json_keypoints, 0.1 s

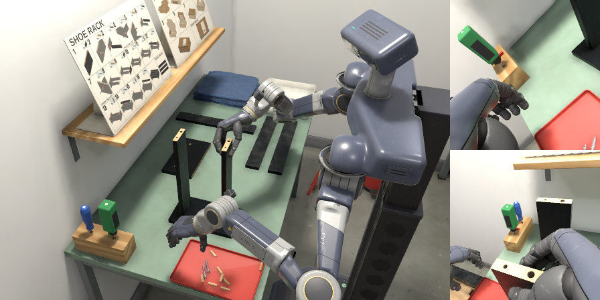R 429 84 329, -9 71 -70, 99 12 0, 12, tips 17 30 125, 21 58 125, 4 57 125, -13 56 123, -28 56 109. L 463 319 153, 0 0 -100, -98 18 0, 67, tips 16 -6 124, 21 -88 126, 4 -87 125, -13 -88 122, -27 -86 110. Base. Camera 138 1001 1093, 24 -75 -62, -95 -31 0
{"right": {"points": [439.3, -0.8, 412.8, 413.0, 82.4, 328.8, 445.1, 86.1, 328.7], "thumb": [17.4, 30.1, 125.4], "index": [21.1, 57.8, 125.2], "middle": [4.1, 57.1, 125.3], "ring": [-12.9, 55.8, 122.6], "little": [-27.6, 56.0, 109.1]}, "left": {"points": [462.3, 318.7, 272.6, 419.9, 327.1, 152.5, 505.2, 311.3, 152.6], "thumb": [15.6, -5.8, 124.5], "index": [21.2, -87.7, 125.6], "middle": [4.3, -87.3, 125.1], "ring": [-12.6, -87.9, 122.0], "little": [-27.1, -86.3, 110.0]}, "base": [0.0, 0.0, 0.000]}

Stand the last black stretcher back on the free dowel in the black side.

{"right": {"points": [439.3, -0.7, 412.8, 410.9, 82.2, 328.9, 446.6, 86.4, 328.6], "thumb": [17.4, 28.1, 125.4], "index": [21.1, 60.8, 125.2], "middle": [4.1, 60.1, 125.3], "ring": [-12.9, 58.8, 122.6], "little": [-27.6, 59.0, 109.1]}, "left": {"points": [462.4, 319.0, 272.4, 419.8, 327.4, 152.4, 505.3, 311.5, 152.5], "thumb": [16.3, -5.2, 124.6], "index": [21.2, -88.0, 125.5], "middle": [4.3, -86.8, 125.1], "ring": [-12.5, -88.1, 122.0], "little": [-27.7, -89.4, 109.1]}}
